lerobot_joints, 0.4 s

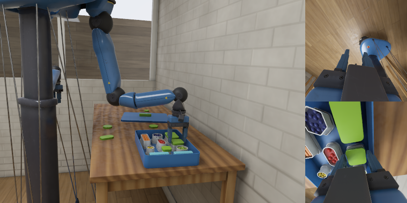R joints 76 7 95 0 -102 -114, 177 -603 53, 0 0 -100, 62 -79 0, 64. L joints 36 -5 119 0 -114 -36, 329 399 108, 0 0 -100, 0 -100 0, 42. Torso joints 787. Base. Camera -833 -949 434, 89 43 -18, 44 -90 4
{"right_j1.pos": 75.9, "right_j2.pos": 7.0, "right_j3.pos": 95.0, "right_j4.pos": 0.0, "right_j5.pos": -102.0, "right_j6.pos": -113.9, "right_grip.pos": 68, "left_j1.pos": 36.3, "left_j2.pos": -5.1, "left_j3.pos": 118.9, "left_j4.pos": -0.1, "left_j5.pos": -114.0, "left_j6.pos": -36.5, "left_grip.pos": 45, "t1.pos": 787.5, "forward.pos": 0.0, "left.pos": 0.0, "turn_left.pos": 0.0}

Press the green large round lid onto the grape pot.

{"right_j1.pos": 66.6, "right_j2.pos": 3.0, "right_j3.pos": 104.9, "right_j4.pos": -0.1, "right_j5.pos": -107.7, "right_j6.pos": -99.7, "right_grip.pos": 77, "left_j1.pos": 36.4, "left_j2.pos": -5.0, "left_j3.pos": 118.8, "left_j4.pos": -0.1, "left_j5.pos": -113.9, "left_j6.pos": -36.5, "left_grip.pos": 45, "t1.pos": 787.6, "forward.pos": 0.0, "left.pos": 0.0, "turn_left.pos": 0.0}
